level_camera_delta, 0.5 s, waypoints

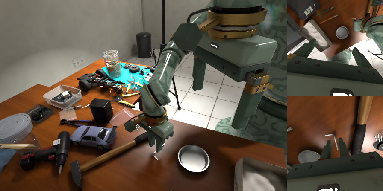R 4 458 347, -4 100 -4, -66 1 75, 22. L 121 188 238, 0 100 0, -28 0 96, 110. Camera 495, -5 57 82, 100 8 0

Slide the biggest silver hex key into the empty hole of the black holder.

R501526499499498501500 L500500500
